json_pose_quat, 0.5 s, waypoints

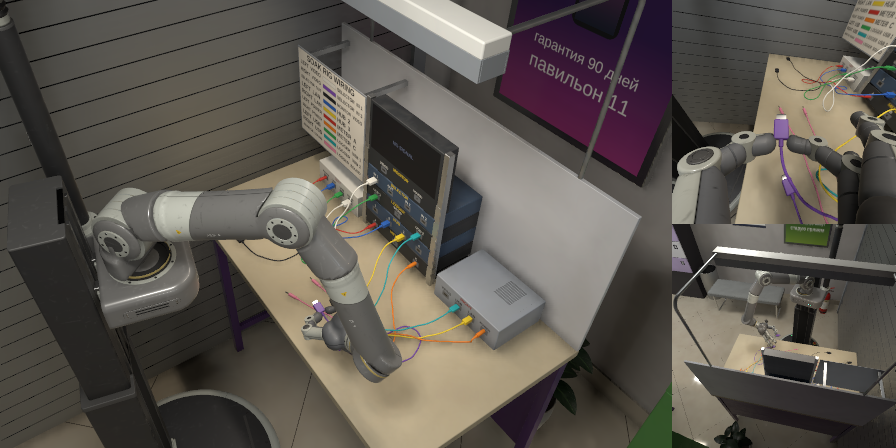R 443 -94 142, -13 89 -44, 98 18 8, 12, tips 0 -22 159, 30 95 176, 0 13 161, -30 98 175. Camera 146 -994 1338, 25 68 -69, 94 -35 0
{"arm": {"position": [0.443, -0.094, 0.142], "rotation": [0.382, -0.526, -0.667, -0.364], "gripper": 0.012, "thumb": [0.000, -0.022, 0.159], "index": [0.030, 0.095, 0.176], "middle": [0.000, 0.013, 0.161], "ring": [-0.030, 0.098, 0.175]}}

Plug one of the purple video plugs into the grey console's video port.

{"arm": {"position": [0.439, -0.168, 0.203], "rotation": [0.363, -0.587, -0.592, -0.416], "gripper": 0.000, "thumb": [0.000, -0.013, 0.154], "middle": [0.000, -0.001, 0.153], "ring": [-0.030, 0.094, 0.176]}}
